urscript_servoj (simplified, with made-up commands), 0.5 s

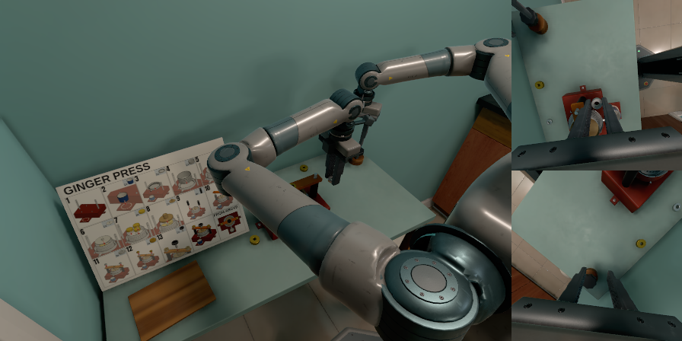R joints 96 49 -104 103 -89 79 -61, 603 -296 144, 0 0 -100, 91 42 0, 50. L joints 82 9 -82 108 -95 99 -1, 484 -62 177, -1 0 -100, -99 16 1, 25. Torso joints 870. Base. Camera 52 491 841, 62 -39 -68, -56 -83 -4
right: servoj([1.6731, 0.8572, -1.8163, 1.8033, -1.5484, 1.3860, -1.0689])
right: rq_move(156)
left: servoj([1.4356, 0.1575, -1.4279, 1.8868, -1.6563, 1.7223, -0.0165])
left: rq_move(206)
set_torso([0.870])
set_base([0.000, 0.000, 0.0000])

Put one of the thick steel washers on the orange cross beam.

right: servoj([1.6734, 0.8582, -1.8162, 1.8053, -1.5484, 1.3860, -1.0678])
left: servoj([1.5098, 0.2099, -1.4641, 1.7532, -1.6124, 1.6717, -0.1913])
left: rq_move(213)
set_base([0.000, 0.000, -0.0002])
